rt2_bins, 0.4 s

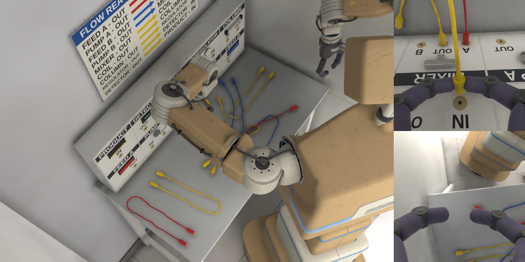R 405 -148 231, -19 -9 -98, -42 91 0, 22, tips 0 -20 130, 0 19 130. L 503 362 164, 38 25 -89, -56 83 0, 7, tips 0 12 129, 0 -12 130. Base. Camera -323 472 1390, 50 -8 -86, -31 -95 -9

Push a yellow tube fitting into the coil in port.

0 128 128 128 128 128 128 209 128 128 128 128 128 128 134 131 130 124 136 130 255 128 128 128 128 128 128 128 128 128
